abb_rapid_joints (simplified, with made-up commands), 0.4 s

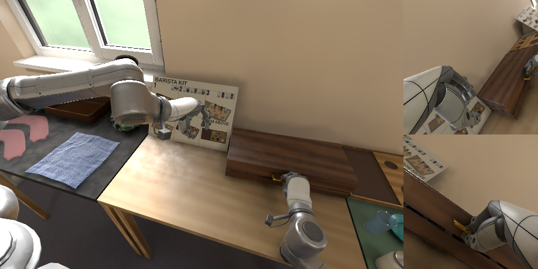R joints 8 31 -45 109 -52 -50 83, 600 -158 60, 71 2 -71, 71 1 71, 0, tips 19 50 132, 27 54 135, 6 47 130, -11 47 60. L joints 56 77 -45 129 -122 50 -135, 542 161 277, 30 -18 -94, -80 48 -35, 33, tips 15 -26 134, 26 -75 136, 7 -75 135, -11 -43 72. Torso joints 733. Base. Head 17 41. Camera 132 25 639, 72 22 -66, 29 -96 0
T_ROB_R: MoveAbsJ [7.9,31.2,-45.3,108.6,-52.0,-49.5,82.9], v10, fine, tool0;
T_ROB_R: g_MoveTo 0.0;
T_ROB_R: Set_thumb [18.6,49.9,132.5];
T_ROB_R: Set_index [27.5,53.9,135.4];
T_ROB_R: Set_middle [6.0,46.9,130.4];
T_ROB_R: Set_ring [-10.7,46.8,60.2];
T_ROB_L: MoveAbsJ [56.4,77.1,-44.8,129.4,-122.3,50.5,-134.9], v10, fine, tool0;
T_ROB_L: g_MoveTo 33.2;
T_ROB_L: Set_thumb [14.5,-25.9,134.1];
T_ROB_L: Set_index [25.7,-75.3,135.5];
T_ROB_L: Set_middle [6.8,-75.4,135.2];
T_ROB_L: Set_ring [-10.7,-43.4,71.5];
Set_torso [732.7];
Set_base [0.0,0.0,0.0];
Set_head [17.1,41.3];

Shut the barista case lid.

T_ROB_R: MoveAbsJ [7.9,31.3,-45.3,110.1,-50.9,-50.7,81.5], v20, fine, tool0;
T_ROB_R: Set_thumb [18.7,49.7,132.3];
T_ROB_R: Set_index [27.4,54.8,135.3];
T_ROB_R: Set_middle [6.2,48.0,130.4];
T_ROB_L: MoveAbsJ [56.4,77.2,-44.7,129.6,-122.3,50.5,-134.7], v10, fine, tool0;
T_ROB_L: g_MoveTo 33.4;
T_ROB_L: Set_thumb [14.9,-26.1,134.1];
T_ROB_L: Set_index [25.6,-75.1,135.5];
T_ROB_L: Set_middle [6.7,-75.0,135.2];
T_ROB_L: Set_ring [-10.7,-43.5,71.1];
Set_base [0.0,0.2,0.0];
